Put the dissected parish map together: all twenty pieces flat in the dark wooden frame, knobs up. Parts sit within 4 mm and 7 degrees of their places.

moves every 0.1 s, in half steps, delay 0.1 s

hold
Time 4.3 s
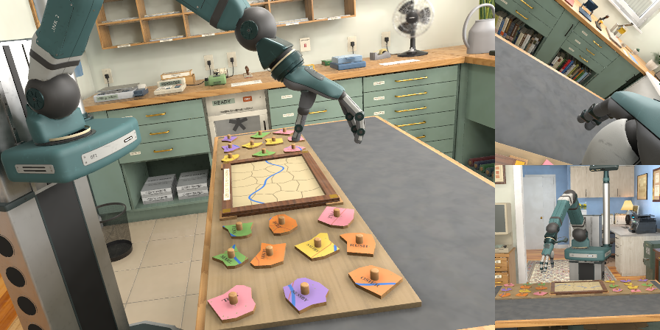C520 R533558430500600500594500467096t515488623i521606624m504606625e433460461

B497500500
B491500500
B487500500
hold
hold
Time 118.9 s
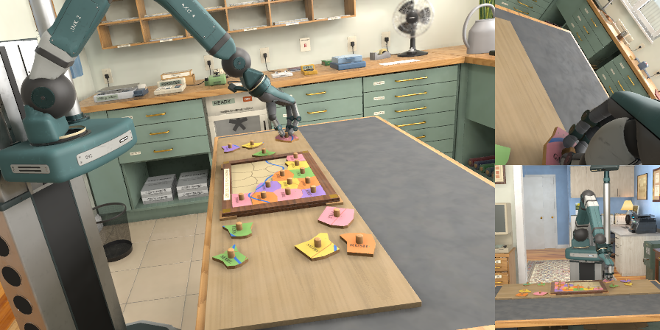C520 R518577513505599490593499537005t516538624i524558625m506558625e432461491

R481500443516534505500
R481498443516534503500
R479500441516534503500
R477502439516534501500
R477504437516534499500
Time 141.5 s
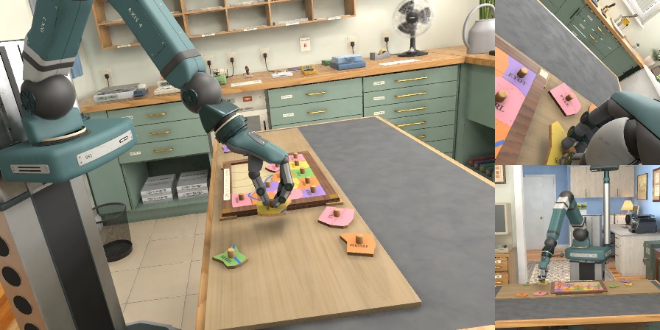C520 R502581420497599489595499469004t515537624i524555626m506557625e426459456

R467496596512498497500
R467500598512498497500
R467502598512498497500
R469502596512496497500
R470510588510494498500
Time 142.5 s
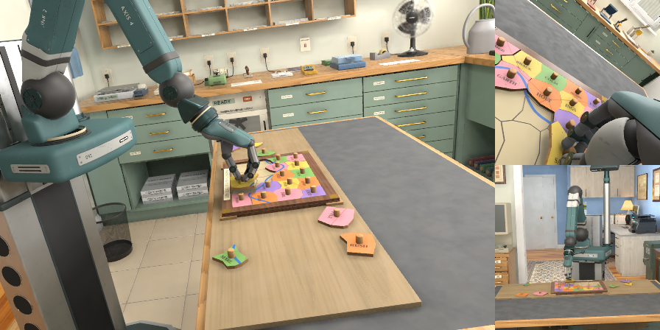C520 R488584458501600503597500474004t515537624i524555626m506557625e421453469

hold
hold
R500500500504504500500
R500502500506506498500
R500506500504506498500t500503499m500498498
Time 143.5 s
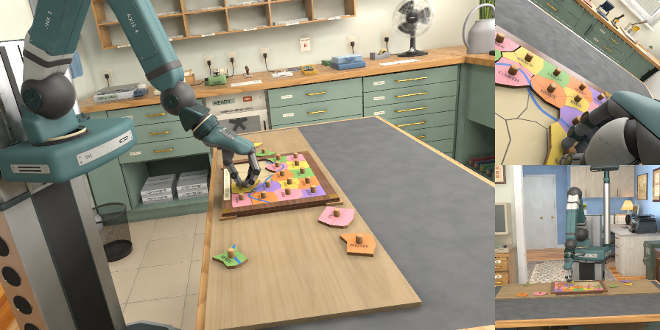C520 R488588459502600505596500471004t515537624i524555625m506557624e424455469

R500502498
R498502496500502500500
R498500496
hold
hold
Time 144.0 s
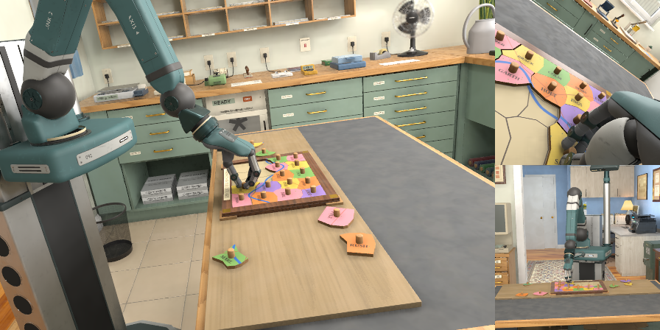C520 R488589458502600505596500471004t515537624i524555625m506557624e425455468

hold
Rt500502500i500499500m500499500
R500500500500498500500t500501500i500500501m500499500
Rt500498500i500502500m500502500
R500496500t500496500i500504500m500504500
R500480496500500500500i500505500
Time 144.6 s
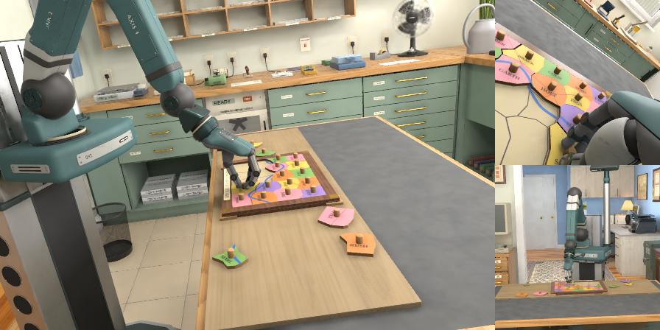C520 R488588458502600505596500471005t515536625i525556626m506558624e425455468

R499464488i500505500
R496464458496506502500m500500501
R492476424494508502500
R491490402490508504500
R491496392486506505500i499500500
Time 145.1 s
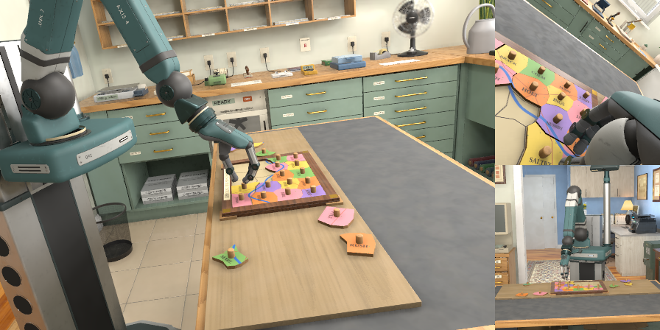C520 R488582450501600502595500468013t515533625i525562626m506561625e419452467

R488500388484504505500m500501500
R488500388484502507500
R488500388484502507500
R488500386484500507500
R486502389484500507500
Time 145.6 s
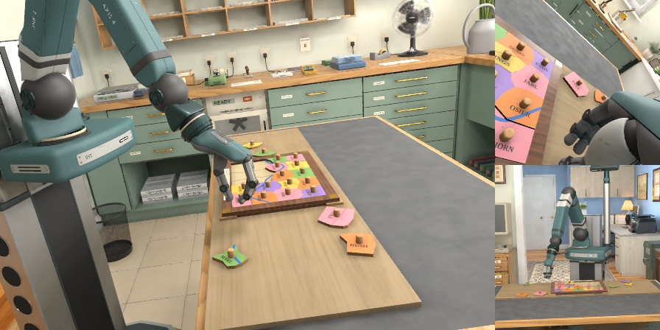C520 R486582423496599490594500465014t515533625i524562626m506562625e419454458

R487502391484502505500
R487504397488504503500
R490510410490504502500
R491520438494504502500
R494524468
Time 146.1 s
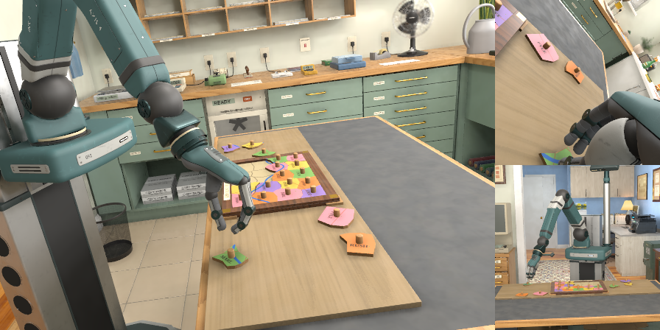C520 R484583397492597479593500463014t515533625i524562626m506562625e420459447

R497516488
hold
hold
hold
R500510498
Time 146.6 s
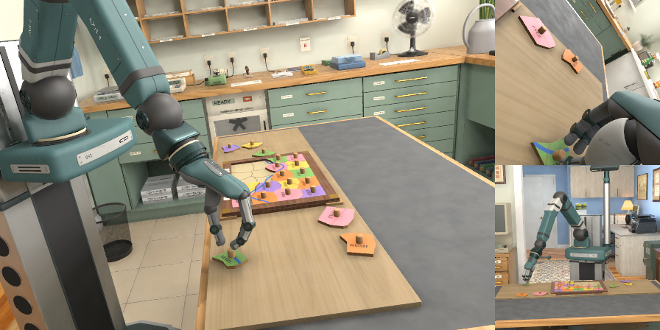C520 R483586392491597478592500462014t515533625i524562626m506562625e422461444

R500520498t500506500i500493500m500495500
R498524500
R500518500t500506500i500493499m500495500
R500510500t500501500m500495500
Rt501504498m500498499
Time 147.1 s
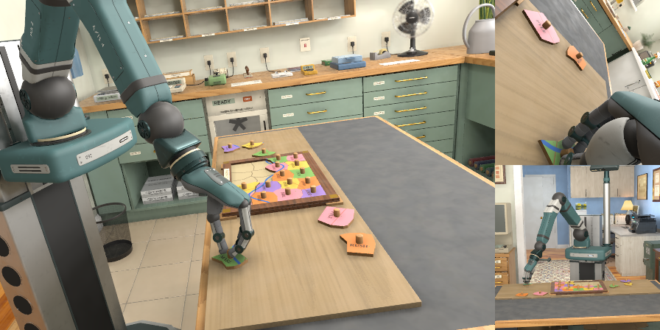C520 R483590392491597478592500462005t515537625i524556626m506557626e424464442

Rt501506497
Rt501507498
Rt500506499
R498500500
R498482500
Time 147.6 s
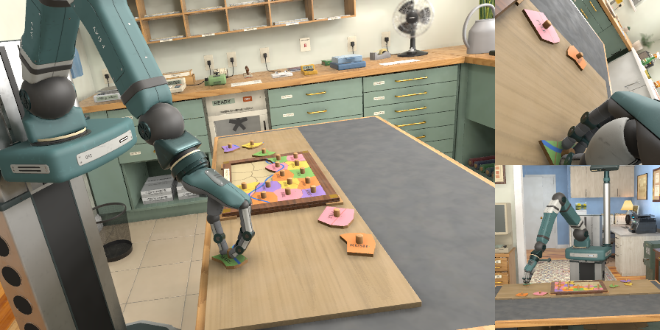C520 R483590392491597478592500462004t515537625i524555626m507557625e424464442

R500458504
R503438522502498500500
R506436548506498498500
R510456576510500496500
R513480595514502493500
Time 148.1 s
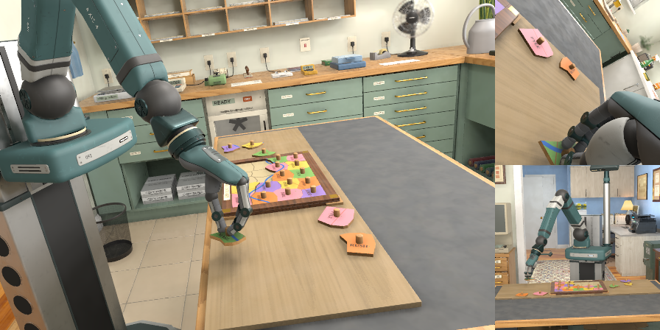C520 R484579397492597479593500462004t515537625i524555626m507558626e418457448

R515494605518504493500
R517498609522508491500
R518500611523512489500
R517500609523512489500
R517500609523512489500
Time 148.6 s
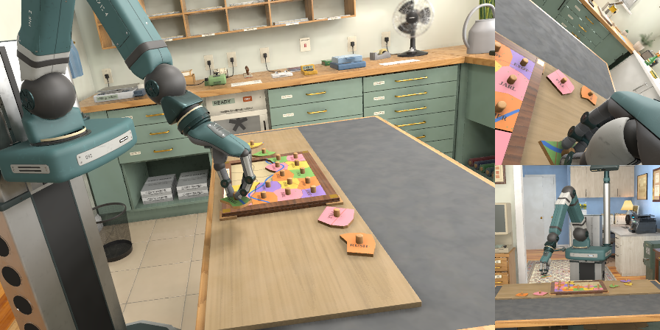C520 R487577423498600495590499457004t515537625i524555626m507558626e416452459

R518500611523510489500
R516500613523508487500
R516500613521506487500
R516502613521502489500
R518506611517498489500
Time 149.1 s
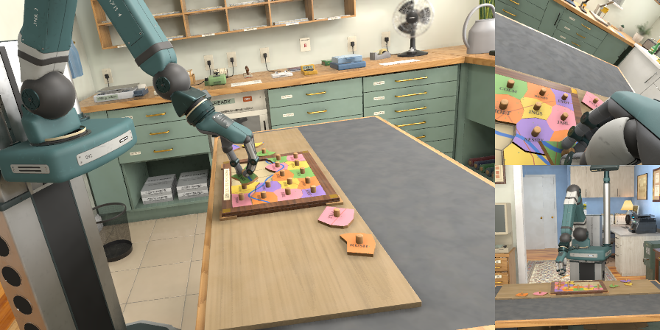C520 R490577452509598515587500450004t515537625i524555626m507558626e415450468

R515516599514494491500
R512526583512492493500
R509534552
R505536524t501505498m500497498
R502530508
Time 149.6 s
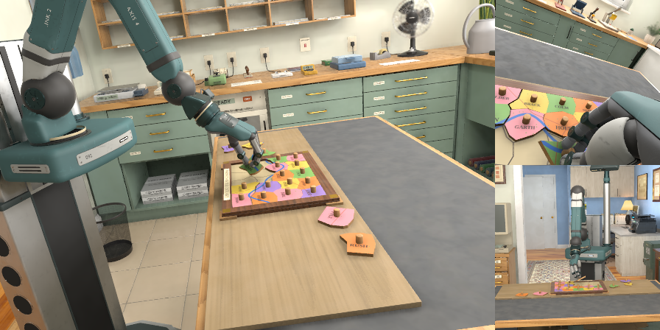C520 R493581473514595526588500453004t515537625i524555626m507558626e421453474

R502520504
R502512506500498500500
R504510510
R504512510500498500500
R504512508500498500500
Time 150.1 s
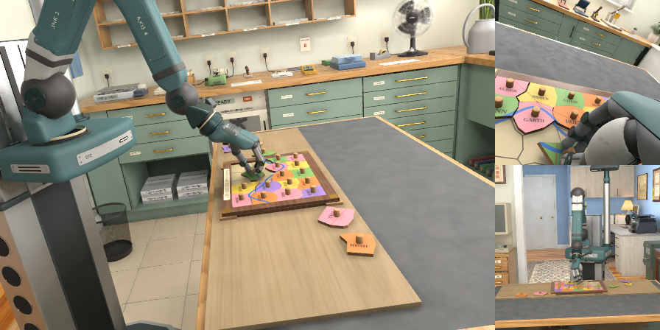C520 R494587475514595527589500454004t515537624i524556626m507557625e427456474

R504506506
hold
R500502502
hold
Rt500504499m500499500
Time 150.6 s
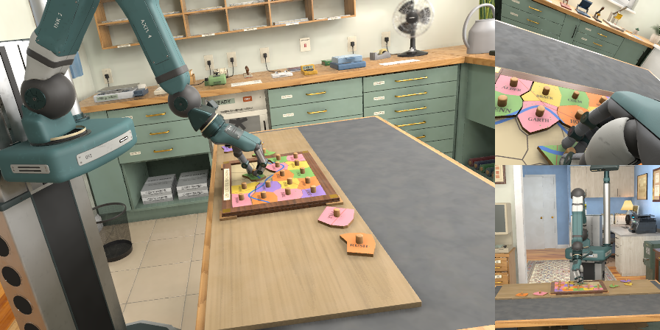C520 R495588476514595527589500455004t516537624i524556626m507557624e428457474

Rt500501500i500499500
R500500502500498500500t500499500i500501500m500501500
Rt500497500i500503500m500503500
R500500502498498500500t500496500i500504500m500505500
R502500502492490504500
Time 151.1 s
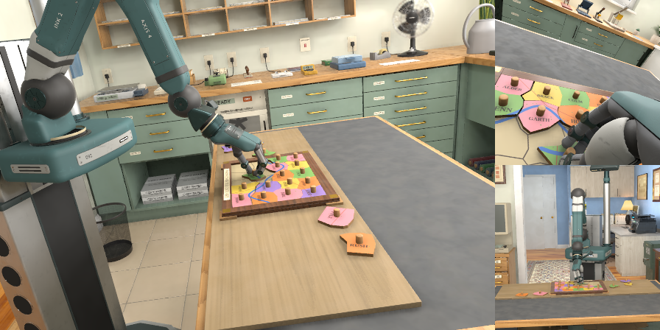C520 R494588477514595527590500456007t516535625i524557626m507558624e428457475

R502498502486480507500i500504500m500501501
R502498504480474507500
R502500504478470507500i499501500
R502500504478468507500
R502500504478468505500
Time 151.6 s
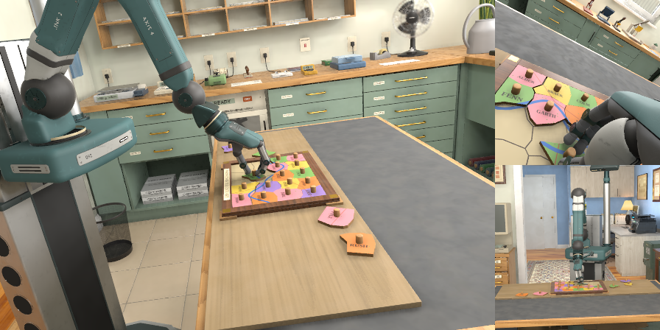C520 R494588477505599516596500472014t516532625i524562626m507561625e428457475

R502500504478468503500m500501500
R502500504478468503500
R500500504478468503500
R500500504478468501500i500500499
R498500504478468497500
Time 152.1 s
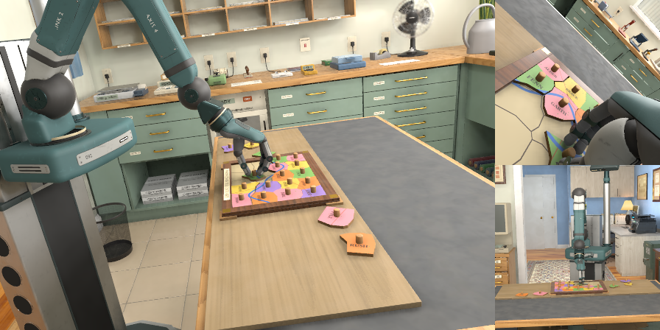C520 R495589477500600496600500501014t516532625i524562626m507561625e428456476

R498500504478470497500t500506500i500494500m500495500
R498500504480472497500i500496500
R498502504482476497500t499506500i500495500m500495500
R498504504490486499500t499501500i500494500m500495500
R498504502496494500500t500500499i500499500m500495500
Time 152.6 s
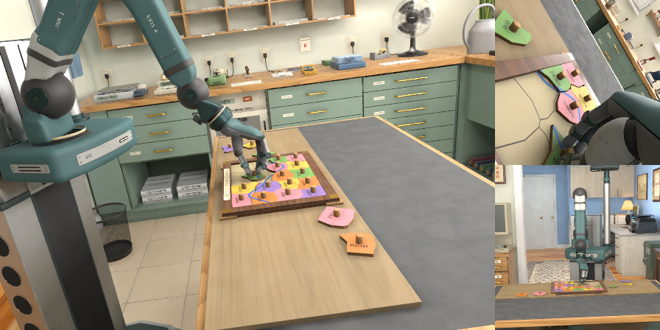C520 R495588477506597478596500527006t515536625i524558626m507557625e427456478

Rt500505498i500499499m500499499
Rt500509498i500499499m499499499
hold
R500500498
R500484498t501507498m500498499
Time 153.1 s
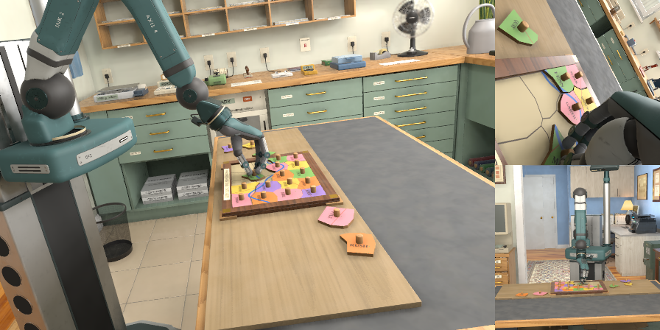C520 R494588477507597477595500530004t515536625i524556626m506555626e427456478

R502464498502502500500i499498499
R504458494506510502500
R509464488512520503500
R513480483516526503500
R511490483518530503500
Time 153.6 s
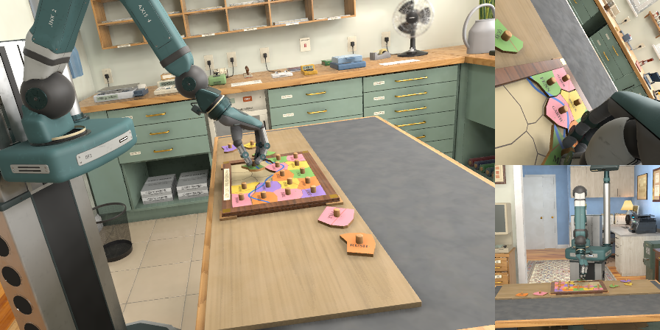C520 R495581476505598480597500523004t515538625i524557626m506556626e421453477

R509496484520530501500
R509498484518530501500
R509502484518530499500
R509502484518530499500
R509502484518528497500
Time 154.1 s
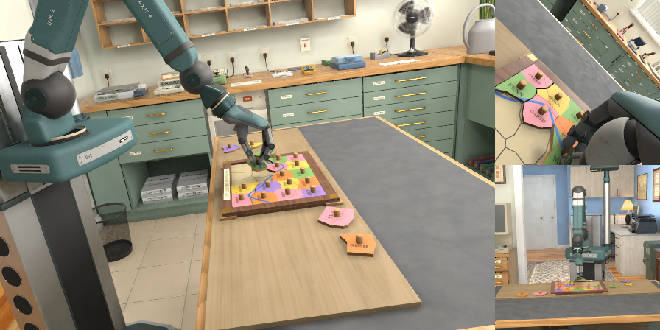C520 R498580473500600497600500497004t515538625i524557626m506556626e422453475

R509506484514524497500t500504499i500496499
R505518490508514498500
R502526494
R500520498
hold
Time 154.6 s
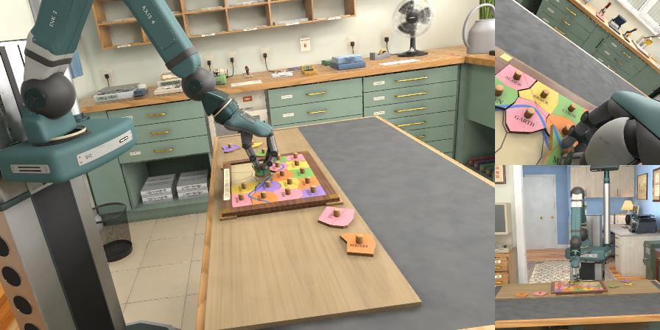C520 R500583471502600507598500480004t515537625i524556626m506556626e425455474

hold
R498500500
R498502500502502500500
R498502498508510500500
R498504496512518497500
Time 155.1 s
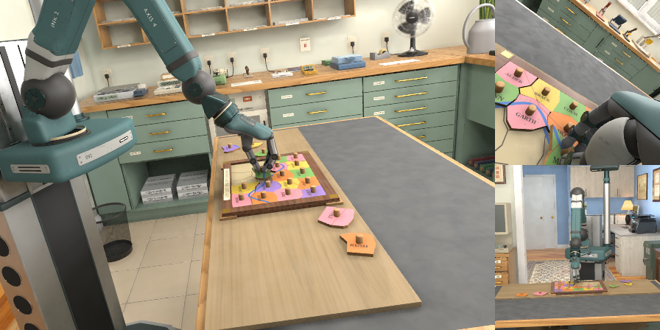C520 R500584471502600507598500480004t515537625i524556626m506556626e426456474

R500506496
R500510498
R500512502
R500512504
R502510506
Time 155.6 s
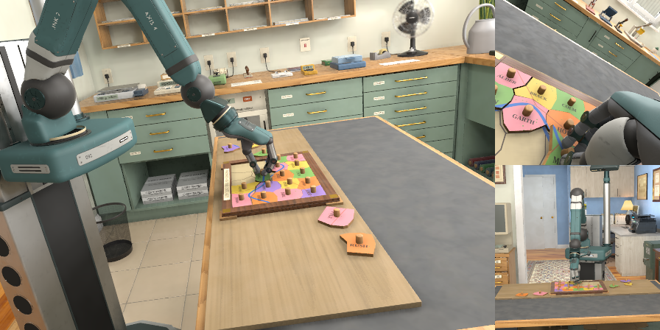C520 R500586470504599512596500472004t515537625i524556626m506556626e428457473

R502510506500500500500
R500508504
R500506502500500500500
R500502498
R504500496
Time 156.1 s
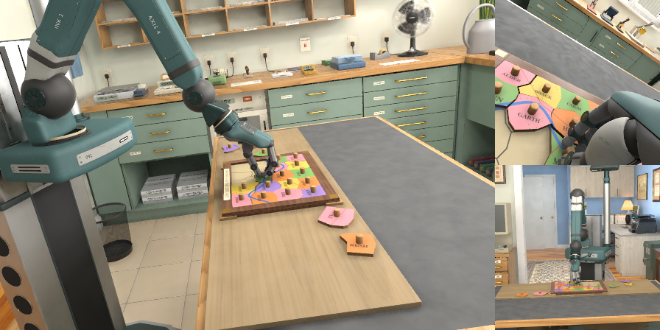C520 R500588472504599513596500472003t515537625i525556626m506555625e430458473

R504500494
R504500494500502500500
hold
hold
hold
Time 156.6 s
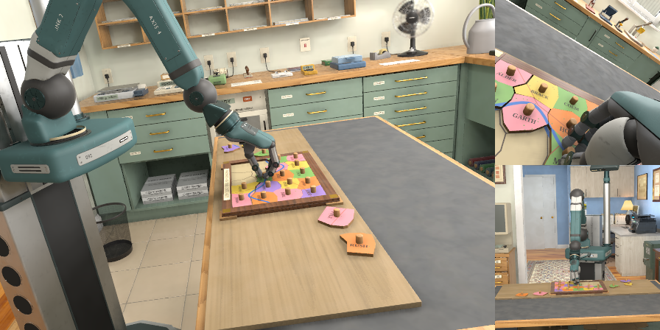C520 R501588470504599513596500472003t515537625i525556626m506555625e430458473

Rt500503499i499498499
R500500500498498500500t499500500i500499500m500499500
Rt500498500i500502500m500502500
R500498502t500496500i500504500m500505500
R500480506t500495500i500506500m500507500
R499464516500496500500i500504499
R496464548498486500500t500499499i499501499
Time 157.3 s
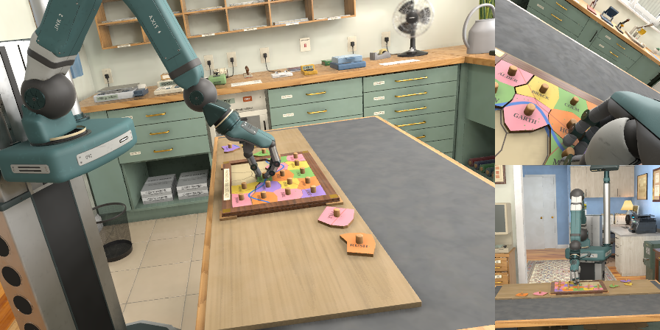C520 R501587471504599512596500473011t515533625i525560626m506559625e429457473

R494478582496474502500i499499500
R495490606494466502500
R494496612492462500500
R492500613492462500500
R492500613492462500500
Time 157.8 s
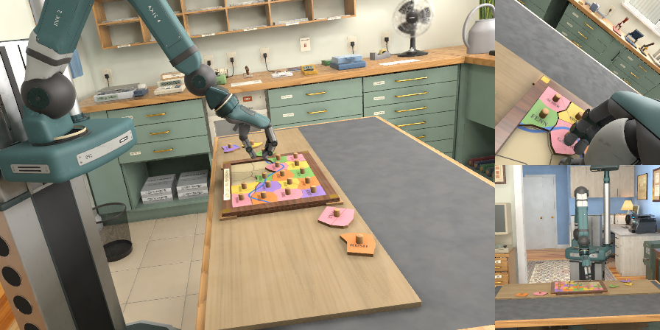C520 R499582490501600508600500495014t515532624i524561625m506562625e424454481

R494500612492462500500
R492500613492462498500
R492500613492462498500
R490500615494462496500
R490500619494464496500
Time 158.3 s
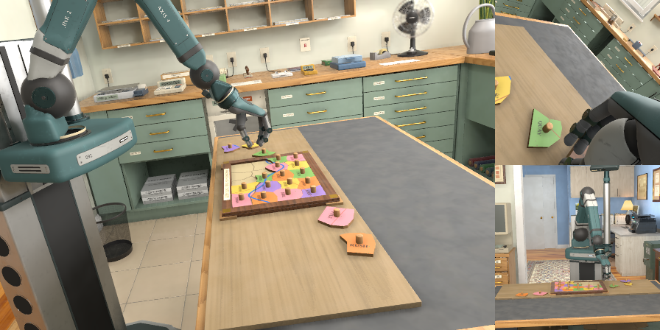C520 R496582517500600500596500529014t515532624i524561625m506562625e424455491

R488502619494464496500
R490506613494468498500
R491510601496474498500
R493518568498482498500
R494524538
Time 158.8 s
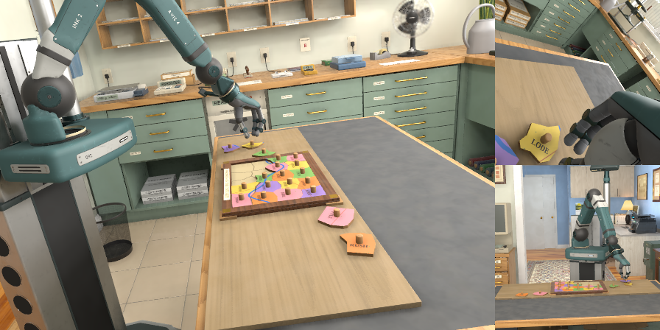C520 R494583544503600494583501556014t515532624i524561625m506562625e425459503

R495518516
hold
hold
hold
R502510502
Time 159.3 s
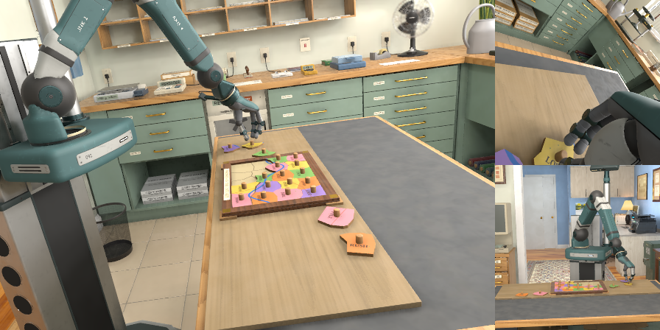C520 R493586549504600494581500559014t515532624i524561625m506562625e427461506

R502520502t500504500i500495500m500495500
R500522502500500500500
R500518500i500494500m500495500
R500510500t500504500i500494500m500495500
Rt500499500i500494500m501500500
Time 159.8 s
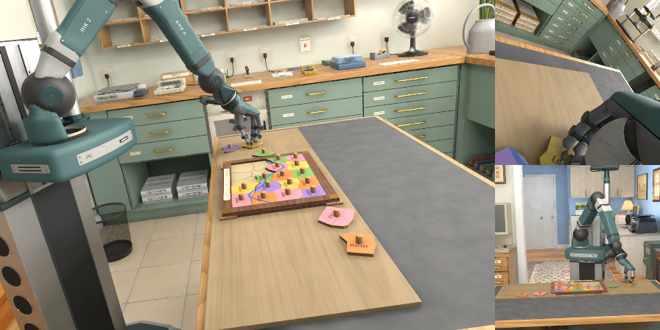C520 R494590549504600495581500559006t515535624i524556626m506557625e429463507

Rt500502499i499498499m500499499
Rt501504499
Rt501506499i500499499m500496499
R500496500i500498499m500497499
R500478500
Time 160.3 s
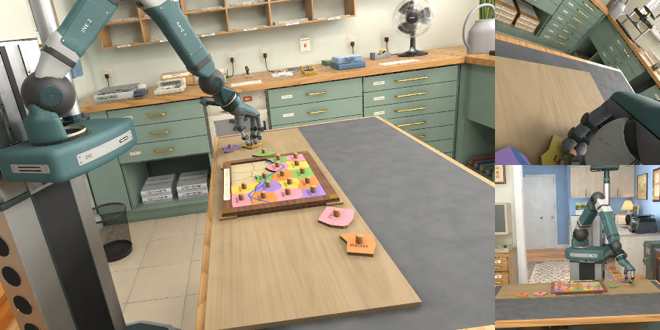C520 R494591549504600495581500559004t515536624i524554626m506556625e429464508

R500456494
R500446466500506500500
R503452434502514500500
R503472406502524502500
R505488392504528502500
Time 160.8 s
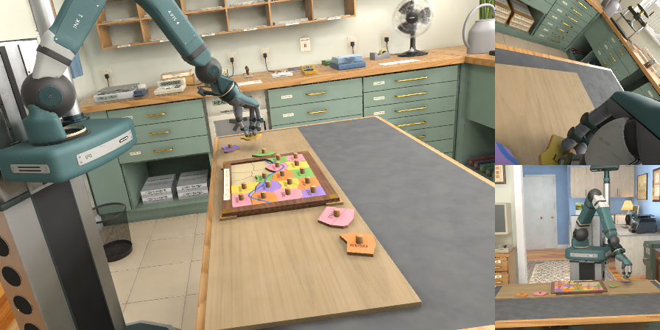C520 R494581543504600495584500555004t515536624i524554625m506556625e424458502

R506498384504532502500
R506500380504534502500
R508500377504534502500
R508500375504534502500
R508500375504534502500
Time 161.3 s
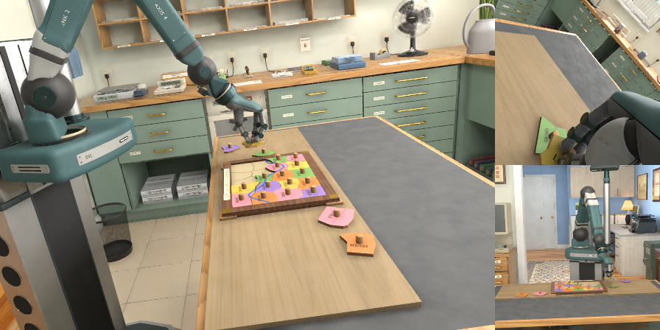C520 R495579515501600499596499529004t515536624i524554625m506556625e421454490

R506502378504534502500
R504510386502532500500
R505518398502528500500
R503528434500516500500
R502534468498506500500
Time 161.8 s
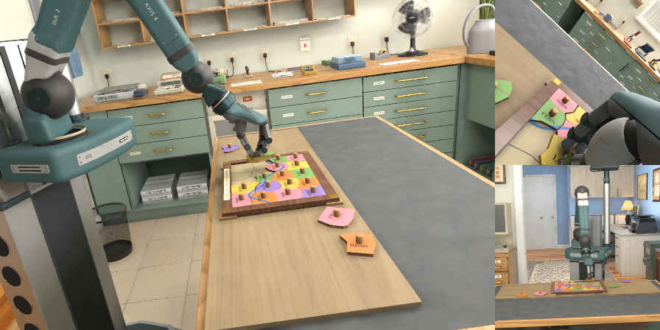C520 R497581487500600502600500501004t515536624i524554625m506556625e423453480

R499524488
R500510494
hold
hold
R502502502496496500500
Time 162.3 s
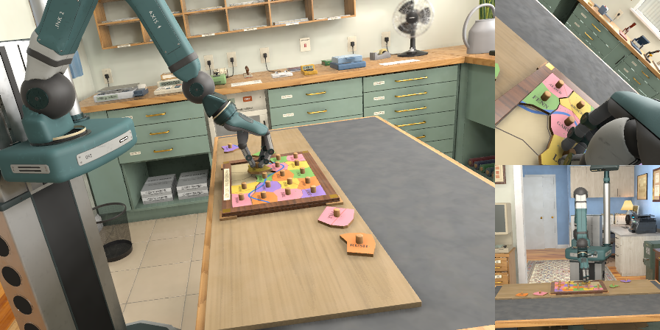C520 R497586483500600502600500498003t515536624i524554625m506556625e427456479

R502502502494492500500
R502506502
R500508500498498500500
R500510500
R500508502
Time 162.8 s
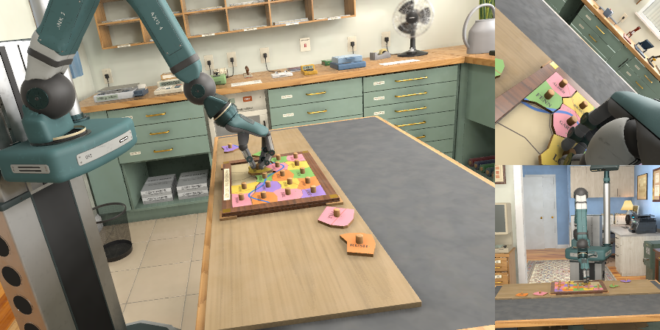C520 R497587483500600499600500502003t515536624i524554625m506556625e428456479

R500506502
hold
R504502498
R506500496
R506500496
